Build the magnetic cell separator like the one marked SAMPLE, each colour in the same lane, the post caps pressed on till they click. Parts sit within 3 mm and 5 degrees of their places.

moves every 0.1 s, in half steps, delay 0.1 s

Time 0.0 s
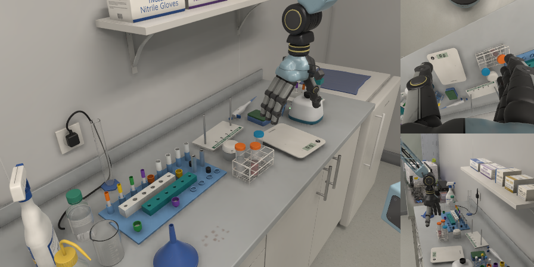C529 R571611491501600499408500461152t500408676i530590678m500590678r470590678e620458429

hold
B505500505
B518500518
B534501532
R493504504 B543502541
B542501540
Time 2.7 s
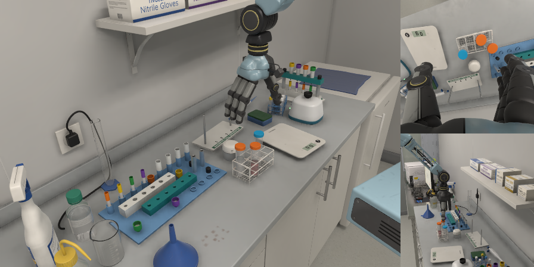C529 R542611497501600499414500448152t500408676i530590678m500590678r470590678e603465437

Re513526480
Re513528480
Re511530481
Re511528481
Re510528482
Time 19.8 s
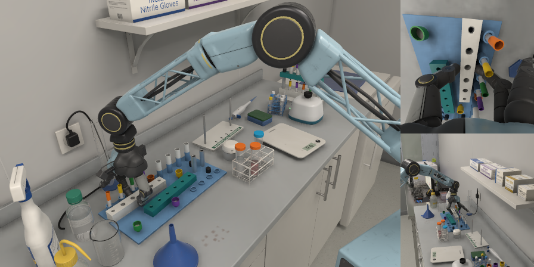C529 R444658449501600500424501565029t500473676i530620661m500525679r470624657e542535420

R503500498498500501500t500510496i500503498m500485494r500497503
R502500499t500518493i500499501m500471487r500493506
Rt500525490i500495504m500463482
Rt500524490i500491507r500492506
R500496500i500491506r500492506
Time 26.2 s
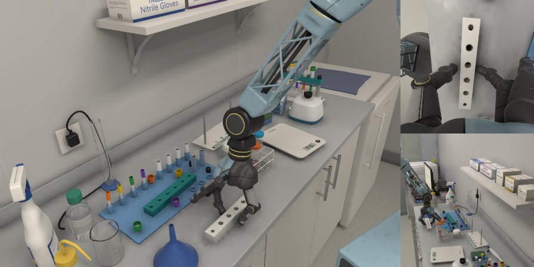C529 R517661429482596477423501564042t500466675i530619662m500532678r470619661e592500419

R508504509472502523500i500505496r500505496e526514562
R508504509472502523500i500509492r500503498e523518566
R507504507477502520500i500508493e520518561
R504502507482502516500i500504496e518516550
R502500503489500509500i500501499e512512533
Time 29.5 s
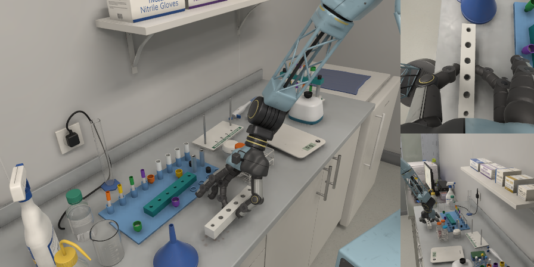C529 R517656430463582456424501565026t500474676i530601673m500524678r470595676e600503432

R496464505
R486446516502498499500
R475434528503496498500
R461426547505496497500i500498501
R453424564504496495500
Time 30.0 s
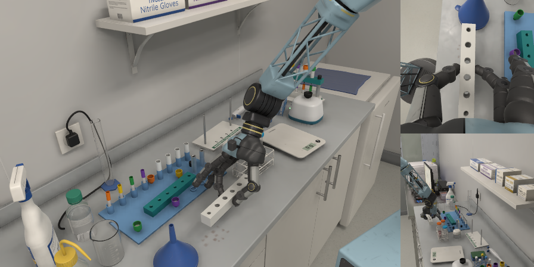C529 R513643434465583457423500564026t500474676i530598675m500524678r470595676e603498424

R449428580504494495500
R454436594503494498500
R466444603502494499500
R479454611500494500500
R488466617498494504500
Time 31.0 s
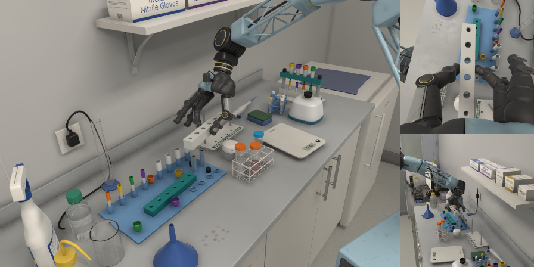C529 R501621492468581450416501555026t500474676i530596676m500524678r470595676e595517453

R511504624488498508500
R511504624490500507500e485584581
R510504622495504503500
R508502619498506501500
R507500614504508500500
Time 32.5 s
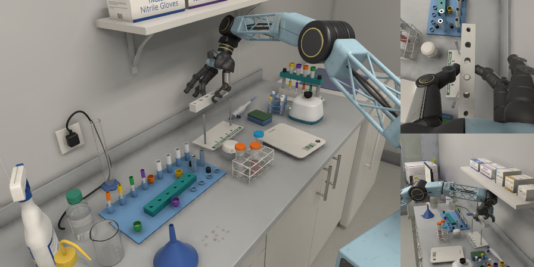C529 R505624553464582455422501563026t500474676i530596676m500524678r470595676e586557484

hold
hold
R511498495
R522498490501500502500
R532496484
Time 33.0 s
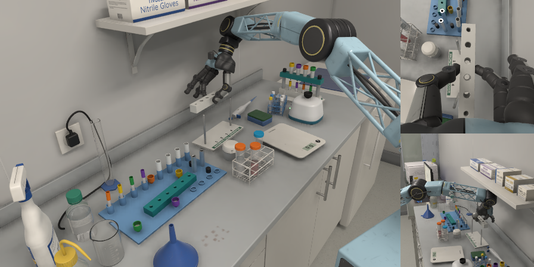C529 R507625552464581455422501563026t500474676i530596676m500524678r470595676e588554483

R536498482503498501500
R526506488503498501500
R513512494
R504516500
R502516499
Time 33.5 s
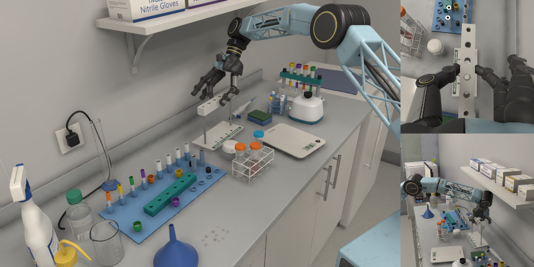C529 R513627550463582456422499563026t500474676i530596676m500524678r470595676e593547481

R500522500
R501532502
R500542500505500497500
R499546498509500492500
R496542498516500487500
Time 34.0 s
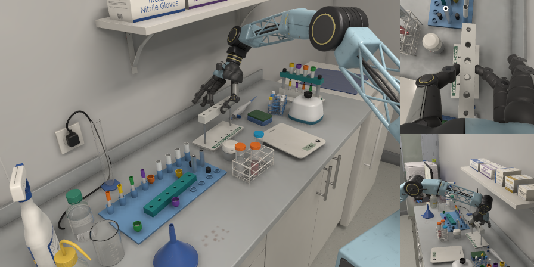C529 R513637549466584458422500563026t500474676i530596676m500524678r470595676e591548481

R496540498521500484500
R497536495522500483500
R497538495524500482500
R496540498524500482500
R495538496524500482500
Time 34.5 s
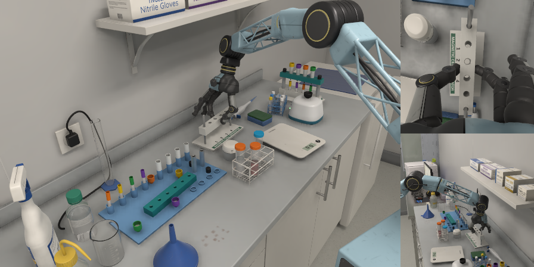C529 R513648549480595476422499562026t500474676i530596676m500523678r470595676e584542473

R496538498522500483500
R498534497519500485500
R498530497512500490500
R499526498506500494500
R500518500
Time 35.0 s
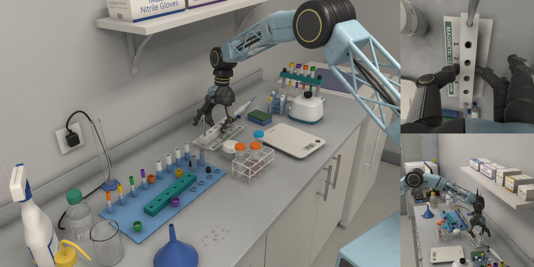C529 R512657549490599489422499562026t500474676i530596676m500523678r470595676e577541468

R500508500
R500500500
hold
hold
Rt500507498m500489497
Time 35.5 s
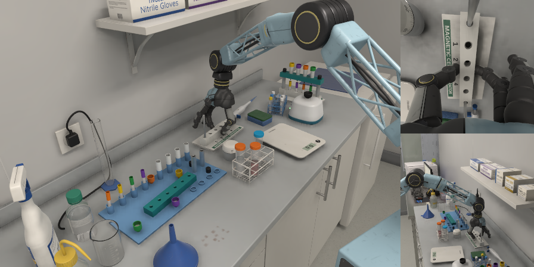C529 R512659549491599489422499562026t500474676i530596676m500523678r470595676e576541468

Rt500501500m500499500
R500498500t500499500m500501500
hold
Rt500499500m500500499
R500496500m500501500
R500482500t500495500i500502499m500505500r500502499
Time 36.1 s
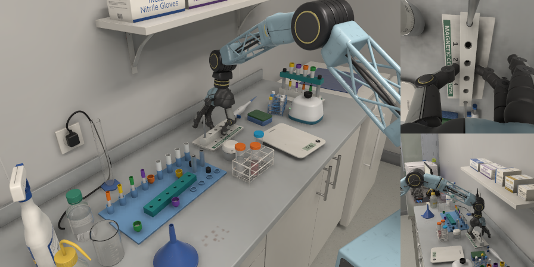C529 R512658549491599489422499562031t500472676i530596676m500526678r470595676e576541468

R498466497t500494499i500515492m500505500r500515492
R489460483500502500500t500496499i500520487r500517491
R476464466500506500500t500499500i500518487r500516490
R458470446500510500500i500510492r500516489
R446472430500512500500r500513490
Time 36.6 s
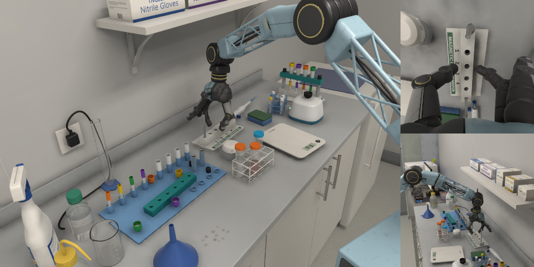C529 R507649542490599490424499565040t500467676i530614666m500530678r470615665e575535462

R436474415498514501500r500509493
R430474407498516501500i500506495r500503497e470466439
R427474405500518500500r500504497
R424474401498518501500i500505496
R425476403498518501500i500505496r500502498
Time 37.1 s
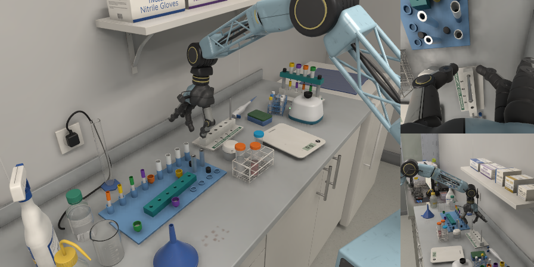C529 R488642517488599491436499577040t500467676i530619662m500531678r470624658e568526446

R427476405497518499500i500505496
R424478401497518499500i500504496
R426482400498520501500i500503497
R427484402498520501500
R425486403498518501500
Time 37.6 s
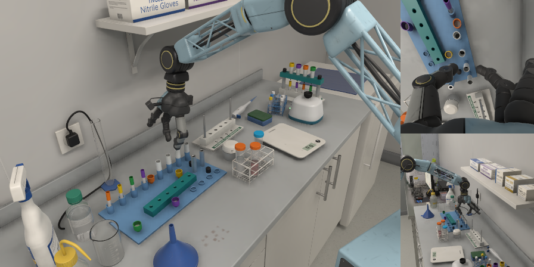C529 R465636488486599493453500588040t500467676i530624657m500531678r470625657e561522430

R424488404498518501500
R424486404499516503500
R427488409499514503500
R434492419498514501500
R446500435498510501500
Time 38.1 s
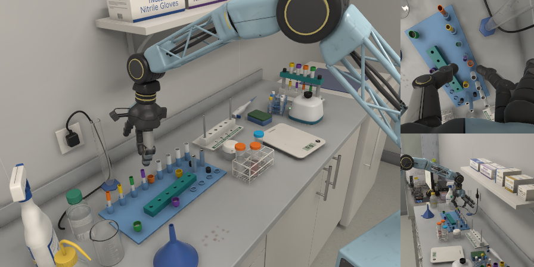C529 R447634465485599494465500594040t500467676i530624657m500531678r470625657e552523417

R459510451498508501500
R474520471
R489528486
R498520497
R501506502
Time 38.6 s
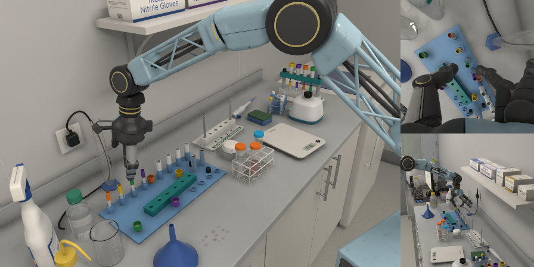C529 R441639458484599494469501595040t500467676i530624657m500531678r470625657e548526414

R501500502
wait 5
R501498502
hold
hold
hold
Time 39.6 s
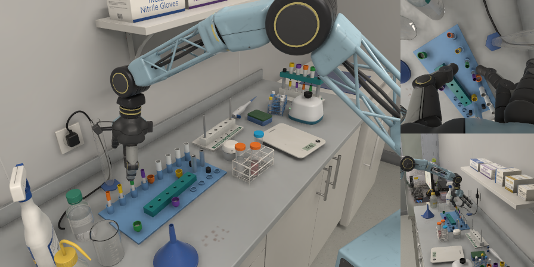C529 R441638458484599494469501595040t500467676i530624657m500531678r470625657e548526415

R503504501t500504500m500497500
R503508501t500505500m500495500
R501508502500502500500t500505500
R501508502t500505500m500495500
R501510502t500505500m500495500
R501510502t500502500m500498500
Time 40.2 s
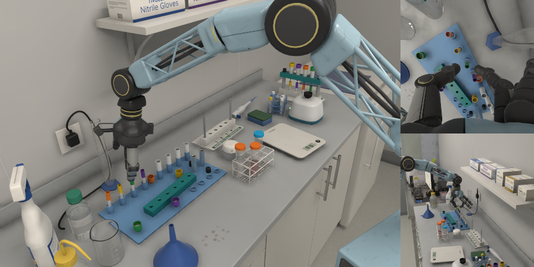C529 R441641458484599494469501595028t500473676i530624657m500525678r470625657e548527415

R500512500t500506498i500496503m500491497r500496503
R500514500t500501500i500501500m500499500r500500499
R500522500502500499500t500505498i500499501m500494498r500498501
R501526502t500499501i500502498m500503502r500503498
R502520499i500501499m500502501r500501499
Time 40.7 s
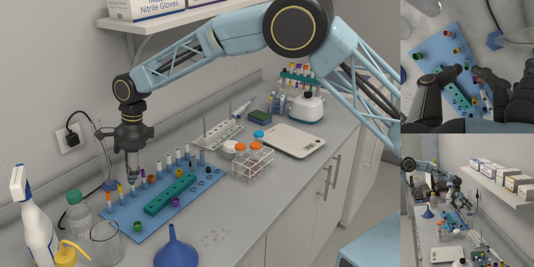C529 R441645458484599495469500595017t500478675i530623658m500519676r470623658e546528415

Rr500501499
R500500500
hold
hold
hold
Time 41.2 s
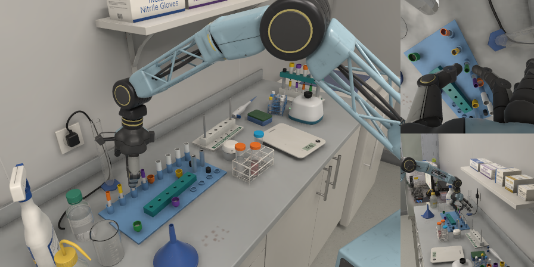C529 R441647458484599495469500595022t500476676i530624657m500521678r470624657e546529415

R502500499t500502500m500499500
R500502500t500505500m500496500
Rt500505500
Rt500505500m500496500
R500500500498500501500t500505500m500496500
Rt500505500m500496500
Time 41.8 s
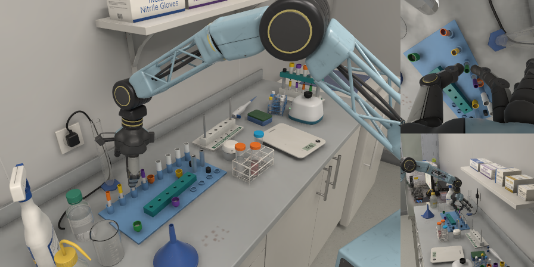C529 R441647458484599495469500595012t500482676i530624657m500517678r470624657e546529416

Rt500505500m500495500
Rt500503499i500499501m500495498r500499501
R500498500t500505497i500495504m500490495r500496503
R500494500t500508496i500493506m500485493r500493506
R500480500t500509496i500492506m500486494r500492506
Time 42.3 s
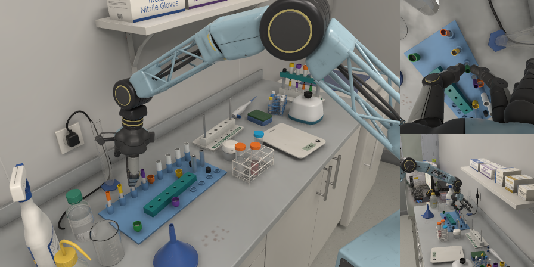C529 R441647458484599494469501595008t500484676i530622659m500515677r470622659e546529416

R503464501i500492506r500492506
R504454500i500492506r500492506
R510454501i500492505r500492505
R528460506499500503500i500492505r500492505e530470490
R552468514499500506500i500492505r500492505
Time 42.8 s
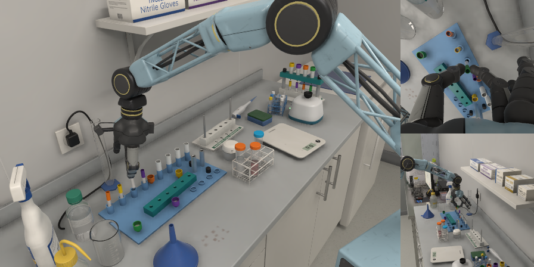C529 R442637458484598494469500595007t500484676i530609668m500514677r470609668e551523414

R576470525498500508500i500492505r500493504
R587470539498500511500i500492504r500493504
R591464556498500511500i500492504r500493504
R586456571497498509500
R576454582497498507500i500496502r500495503
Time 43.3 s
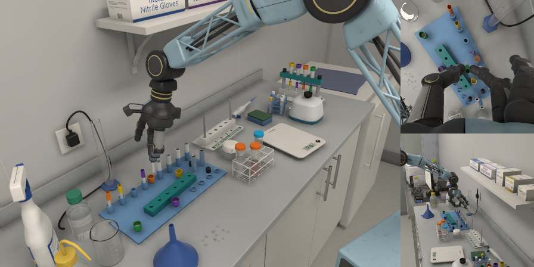C529 R464628469474596493469499595007t500484676i530598675m500514677r470599674e571510418

R569456591497498507500
R566464595497496507500
R568474599499496506500
R575492594499498503500
R581510588499498503500
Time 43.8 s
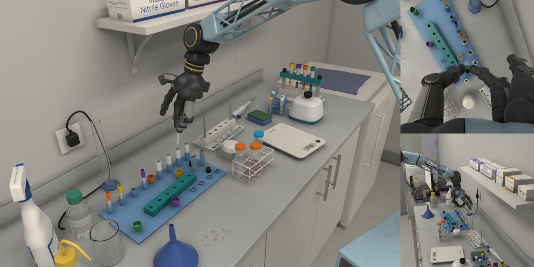C529 R483618494468594490467498594007t500484676i530595676m500514677r470595676e582508428

R585528583
R584538579e517510537
R576542577502502496500
R563544579505502492500
R540538584505502490500
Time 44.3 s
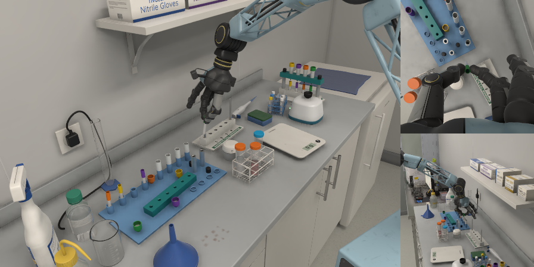C529 R504627516469595490466498594007t500484676i530595676m500514677r470595676e586512439

R514528581506504487500
R492518572508504483500
R480512561508504483500
R479514542507502488500
R486516523504502495500
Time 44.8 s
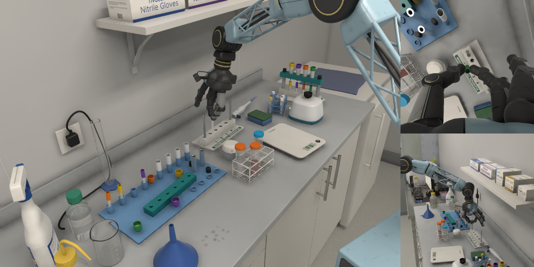C529 R506633536481598496469498595007t500484676i530595676m500514677r470595676e576523448

R493512507
R497506502502500499500
hold
hold
hold
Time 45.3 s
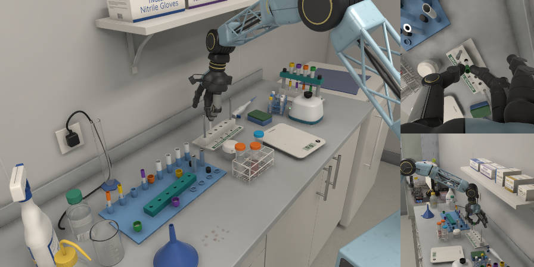C529 R504636538483598497469497595007t500484676i530595676m500514677r470595676e574525449

R499508498
R499516498
R499518498
R500516500
R500522500
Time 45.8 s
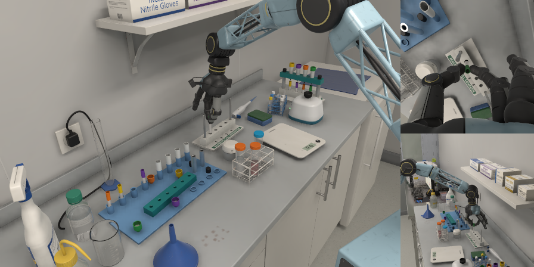C529 R504639538483598497469497595007t500484676i530595676m500514677r470595676e574526450

R500528500
R500530500
R500526500
R500518500
R500508500
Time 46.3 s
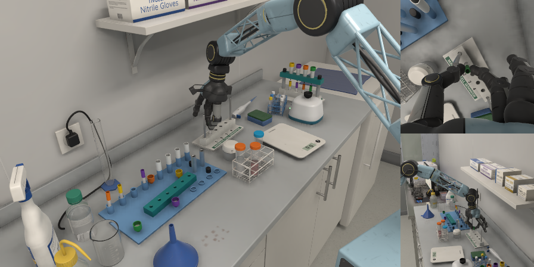C529 R504647538483598497469497595007t500484676i530595676m500514677r470595676e572528452

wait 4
Rt500505499m500493498
R500498500t500500499m500499500
Rt500499500m500501500
hold
Rt500499500m500501499
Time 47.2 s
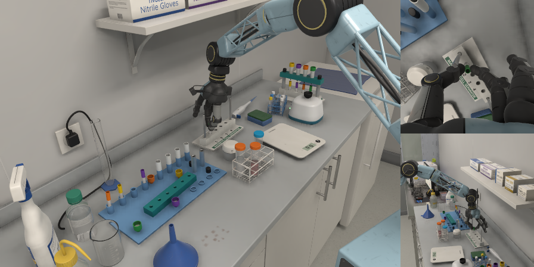C529 R504646538483598497469497595010t500483676i530595676m500516678r470595676e572528452

R500496500t500499500
R500482500t500494500i500502499m500505500r500502499
R502464496t500494500i500515492r500515492
R509446485498498501500i500517491r500520488
R518438469498496504500i500516490r500520487
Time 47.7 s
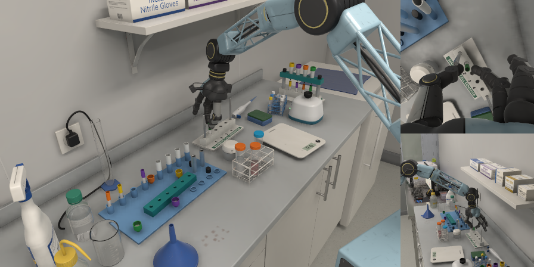C529 R504641537483598497469497595020t500478676i530603672m500521678r470603672e575525449

R522436445498492504500i500515489r500516489
R515440424498488504500i500513490r500511492
R492452410496486505500r500506495
R470466405495486503500i500505496
R446480402496488500500r500502498
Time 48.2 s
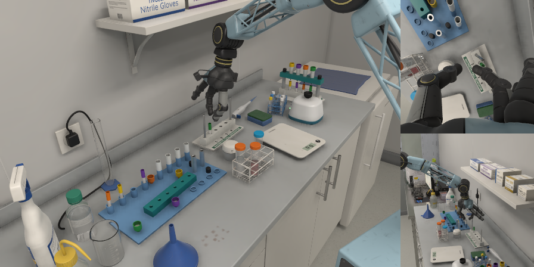C529 R505625516478597493459498591022t500476676i530623658m500522678r470622660e583511436

R430488400497488499500
R422496401498486501500e472494461
R420500406498484501500
R420504406499484498500
R419506404499484498500
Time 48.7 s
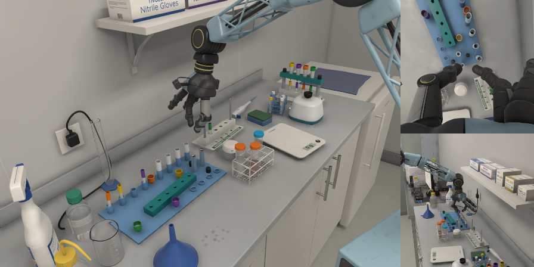C529 R486624492479597489448498586022t500476676i530624657m500522678r470623659e577510426

R421508403500484500500
R424508401500482500500
R428508399500480500500
R428510399500480500500
R426510400500480500500
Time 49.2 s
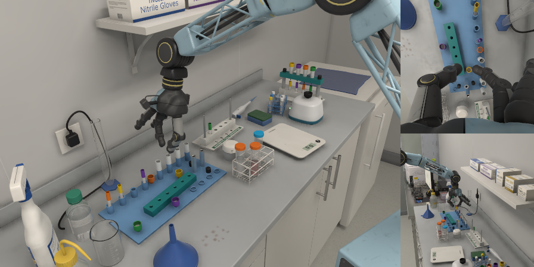C529 R466626465483598486434499575022t500476676i530624657m500522678r470623659e567512419

R424512401502480499500
R420514409501482497500
R416516418501486497500
R412518445502490499500
R414518470502496499500
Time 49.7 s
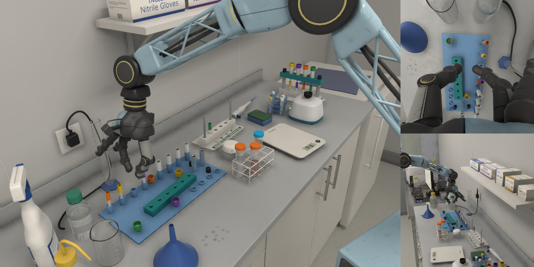C529 R444630441488598485423500564022t500476676i530624657m500522678r470623659e552522414

R423522499502504499500
R437526517502508499500
R461528518500508500500
R482528512
R494518506
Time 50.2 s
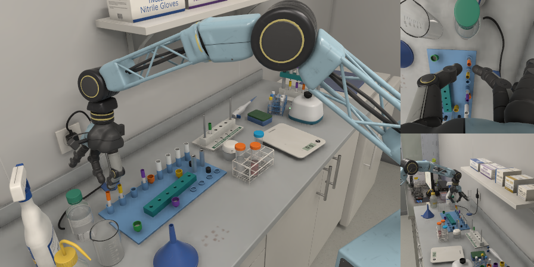C529 R427637441490599486425501566022t500476676i530624657m500522678r470623659e539536415

R499506503
hold
hold
R503510501
R504520500
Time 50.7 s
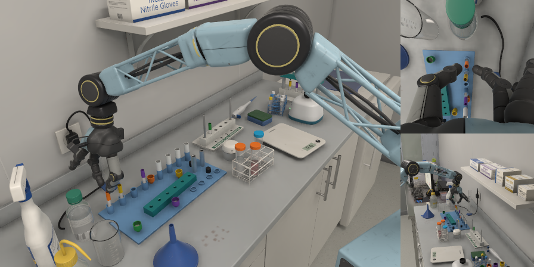C529 R427639442489598487425501567022t500476676i530624657m500522678r470623659e539536416

R502526499502500499500
R500526500
R500526500
R501522502
R500512500
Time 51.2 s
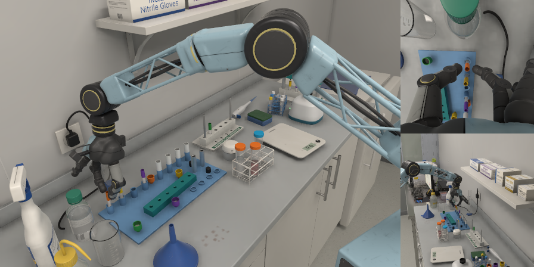C529 R427646442489599487425501567022t500476676i530624657m500522678r470623659e538538416

hold
R502500499
hold
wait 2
R500500500t500503500m500497500r500502498
R500502500t500505500m500496500
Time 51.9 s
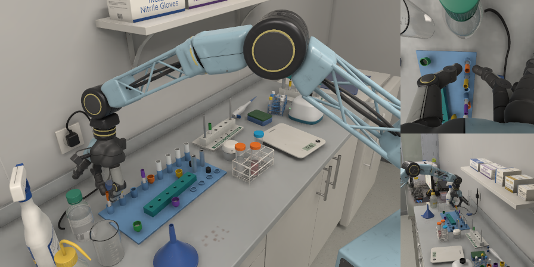C529 R427647442489599487425500567021t500477676i530624657m500521678r470623659e537538416

Rm500496500
R503500501t500505500m500496500
Rt500505500m500496500
R503500501498502501500t500505500m500496500
R500500500t500501500m500499500
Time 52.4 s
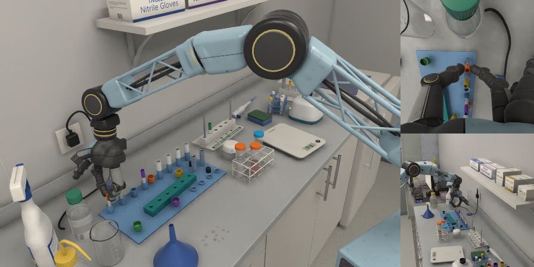C529 R427648441489599487426501567010t500483676i530624657m500516678r470622659e538538416

Rt500503499i500498501m500494498r500502498
R500498500t500506497i500493506m500489495r500498502
R500494500t500509496i500493506m500485494r500494505
R501478502i500492506m500487494r500492507
R503464501t500509497i500492506m500486495r500492506
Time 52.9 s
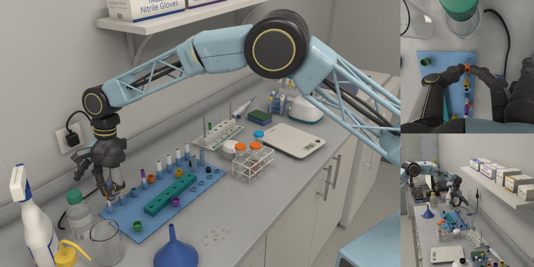C529 R427646442489598487426501567007t500485675i530617663m500515677r470616664e538538416

R503456498i500492506r500493505
R506458494i500492505r500494504
R520478483498502504500i500492505r500494504e524468485
R539500472494506506500i500492505m500486494
R556514473491508508500i500492505r500496502
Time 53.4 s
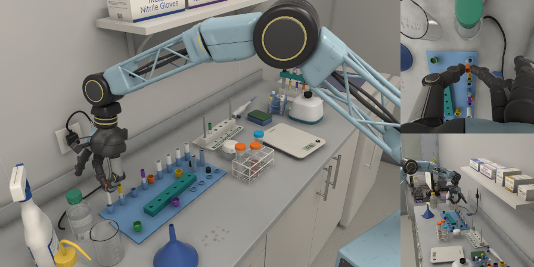C529 R432639438486598485427500569007t500485676i530605671m500515678r470607671e544530413

R566520484489508509500i500492504r500498501
R570512509489506509500i500495502r500498501
R567500533489504509500i500497501r500497502
R560486564489502509500i500497501
R555472586489500509500
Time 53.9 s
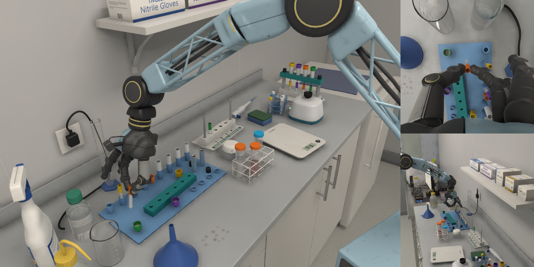C529 R449640443476594477431500572007t500485676i530597675m500515678r470602674e559519420

R556464602491498508500
R555462607491496508500r500501499
R554464610491494508500
R556466609491492508500
R561468609492492505500r500498501
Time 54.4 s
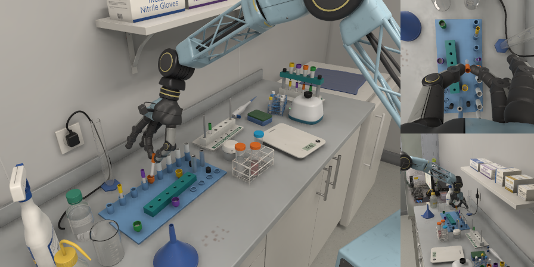C529 R464630471469590469428500569007t500485676i530595676m500515678r470602673e572517436

R566474605492490505500
R574482600490486507500
R582490594491484508500e534520557
R591502589492484505500e533520555
R595510581492482505500e535524558
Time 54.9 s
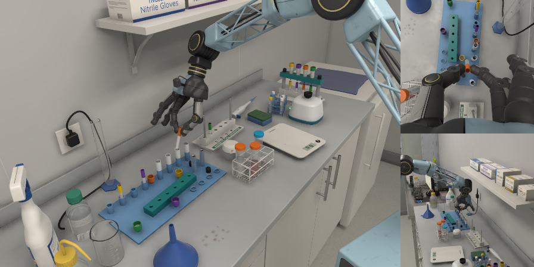C529 R485626498469585458420500560007t500485676i530595676m500515678r470600674e582522452

R598516577493482504500
R600522574496484500500
R593524573502488496500
R580526577510492493500
R557518580520502487500
